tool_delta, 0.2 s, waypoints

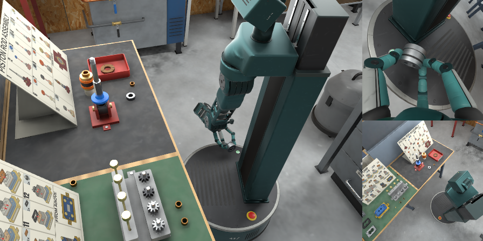R 292 1293 1031, 33 62 -71, -91 0 -42, 31, tips 0 -56 154, 7 4 152, -7 4 152. Camera 1609, 3 73 68, 100 -4 0

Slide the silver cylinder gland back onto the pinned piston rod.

R510500492500500500485t500515499i493496496m508496496
